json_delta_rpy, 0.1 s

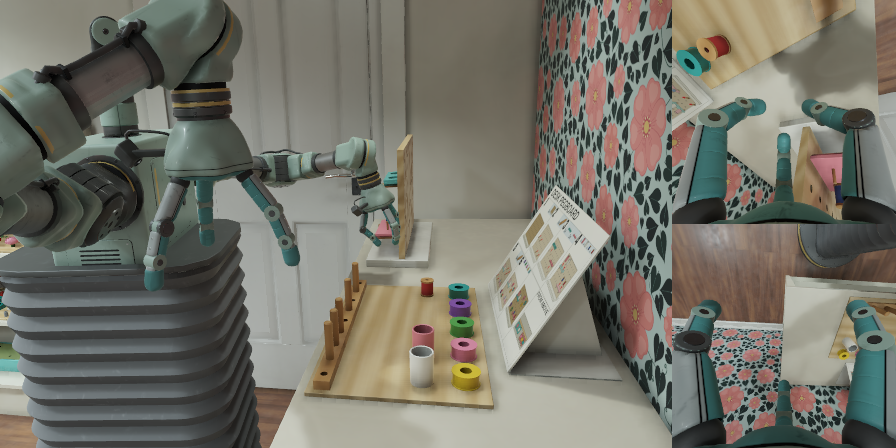R 304 -409 351, 0 0 -100, 57 82 0, 142, tips 0 -82 147, 71 41 147, -71 41 147. L 527 381 121, 29 -1 -96, -95 9 -29, 48, tips 0 31 146, 27 -16 146, -28 -16 146. Base. Camera 469 -952 530, -6 96 -26, 100 5 -5

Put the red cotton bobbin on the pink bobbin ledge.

{"left": {"position": {"x": 12.7, "y": -19.4, "z": -7.1}, "rotation": {"roll": 0.0, "pitch": -0.1, "yaw": 0.6}, "grip": 0.33}}
